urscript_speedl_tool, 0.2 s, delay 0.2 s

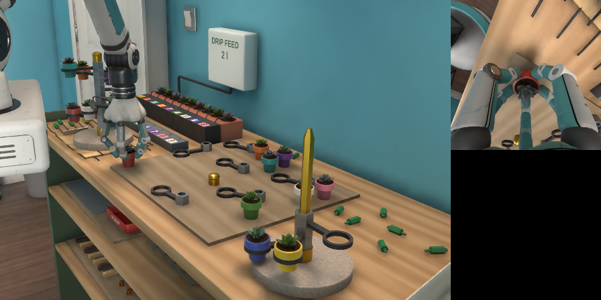R -257 455 1293, 0 100 0, 97 0 24, 41, tips 0 -28 147, 27 -9 147, 17 24 147, -17 23 147, -26 -9 147. Camera 504, 0 33 94, 100 0 0

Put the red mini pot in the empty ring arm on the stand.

speedl(in_tool([-0.019, 0.009, -0.065, -0.01, 0.03, -0.04]), a=5)
rq_move(216)
set_thumb([0.000, 0.000, 0.000])
set_index([0.000, 0.000, 0.000])
set_middle([0.000, 0.000, 0.000])
set_ring([0.000, 0.000, 0.000])
set_little([0.000, 0.000, 0.000])
